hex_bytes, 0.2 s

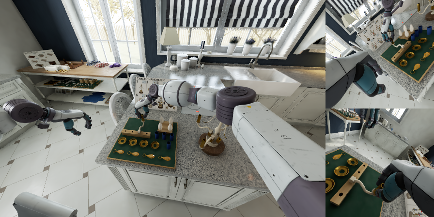R -155 582 611, -1 100 -3, -99 0 15, 10, tips 21 44 152, 30 74 154, 5 75 154. L -463 494 409, 0 100 0, -47 0 -88, 34, tips 21 -31 153, 30 -85 155, 6 -85 155. Base. Head 13 40. Camera 697, 0 64 77, 100 0 0

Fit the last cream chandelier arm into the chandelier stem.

80580377480180E7FFFFF8058417DF7FD7DC7EF8007EF7FD800800800800800800B5E800800800800800800800800800800800800800800
